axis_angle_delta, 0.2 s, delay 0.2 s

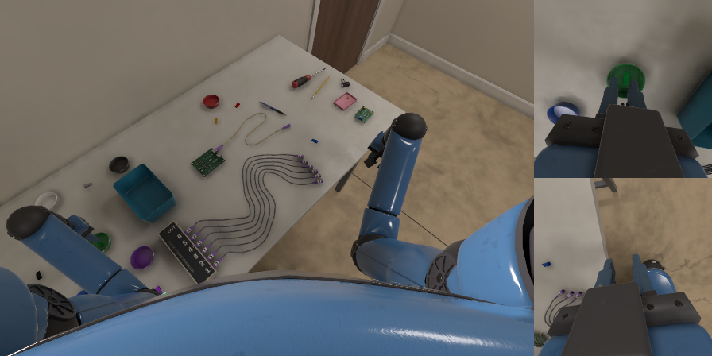R 494 -413 98, 18 -9 -98, -74 -67 -8, 30. L 330 504 51, 5 6 -100, 73 -69 0, 19. Base. Head -6 62. Camera 94 -7 802, 47 -5 -88, -10 -99 0

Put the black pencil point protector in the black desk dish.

right position: 0.0 0.0 0.0
left position: -2.9 6.2 2.6; rotation: -0.07 0.03 -1.00 5.4
base: 0.0 0.0 0.0
head: 0.1 0.0
